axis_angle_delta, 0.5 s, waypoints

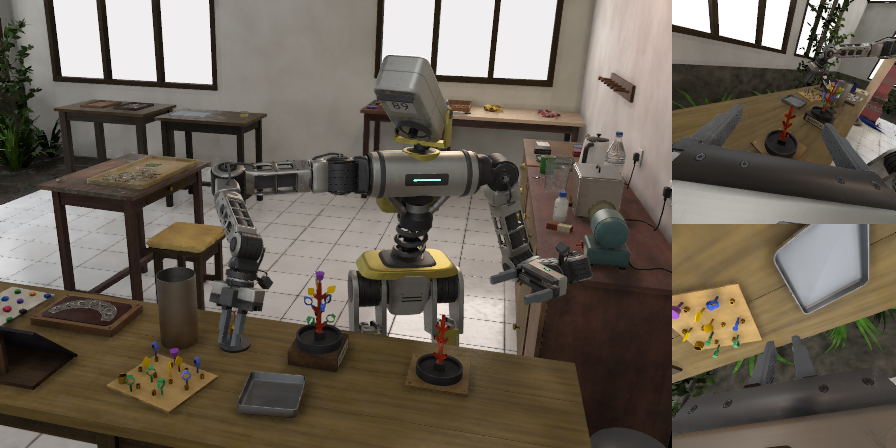R 419 -521 944, 33 -21 -92, 55 83 1, 23. L 379 145 1017, 29 -95 -9, -96 -30 0, 110. Base. Camera 1675 -481 1649, -93 14 -33, 14 99 2

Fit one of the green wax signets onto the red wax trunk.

right position: -2.0 -14.4 -5.4; rotation: 0.30 0.74 -0.60 1.8
left position: 0.0 0.0 0.0
base: 0.0 0.0 0.0
